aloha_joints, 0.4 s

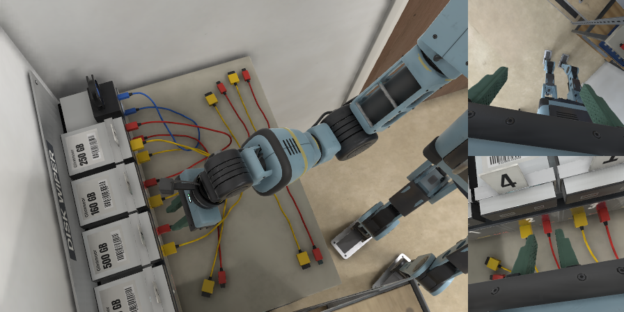R joints 31 8 12 94 -3 -84 8, 550 -412 103, 53 -22 -82, -38 -92 0, 29. L joints 111 50 -74 129 114 -104 83, 292 199 385, 0 0 -100, 0 -100 0, 110. Torso joints 519. Camera 599 -167 1030, -23 -27 -93, -75 66 0
[1.934, 0.876, -1.298, 2.246, 1.992, -1.816, 1.446, 1.00, 0.540, 0.132, 0.206, 1.634, -0.061, -1.469, 0.145, 0.26, 0.519]

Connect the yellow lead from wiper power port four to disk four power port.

[1.934, 0.875, -1.298, 2.246, 1.992, -1.816, 1.446, 1.00, 0.546, 0.163, 0.171, 1.755, 0.129, -1.590, -0.057, 0.29, 0.519]
